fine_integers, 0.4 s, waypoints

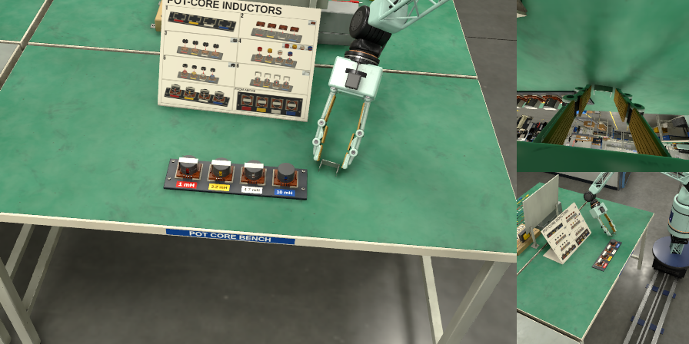R 690 412 32, -57 42 -71, -59 -81 0, 61. Base. Camera -243 921 1065, 65 -22 -73, -27 -96 5
69023,41237,3194,-25660,8321,10631,6080,0,0,0

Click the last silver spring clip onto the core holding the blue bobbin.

68987,41248,3142,-25731,8385,10597,3178,7,-1,0
